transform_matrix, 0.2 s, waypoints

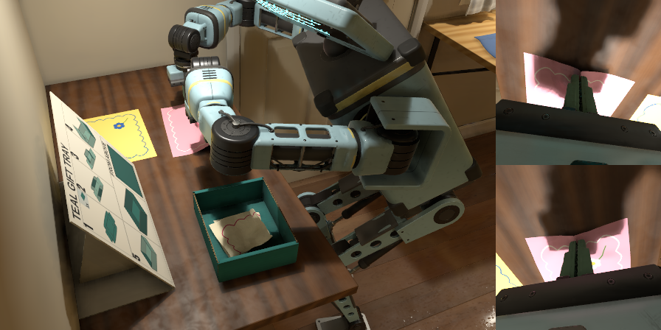R 529 -250 27, 0 0 -100, -97 -26 0, 2. L 472 -47 36, 0 1 -100, 96 28 0, 2. Base. Camera 473 998 823, -8 -76 -65, -100 9 2
right matrix: 0.261 -0.965 0.000 0.529 -0.965 -0.261 -0.003 -0.250 0.003 0.001 -1.000 0.027; gripper: 0.002
left matrix: -0.284 0.959 -0.001 0.472 0.959 0.284 0.006 -0.047 0.006 0.001 -1.000 0.036; gripper: 0.002
base: 0.000 0.000 0.000

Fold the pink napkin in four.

right matrix: 0.262 -0.965 -0.002 0.529 -0.965 -0.262 -0.003 -0.250 0.003 0.003 -1.000 0.031; gripper: 0.000
left matrix: -0.283 0.959 -0.001 0.472 0.959 0.283 0.006 -0.047 0.007 0.001 -1.000 0.036
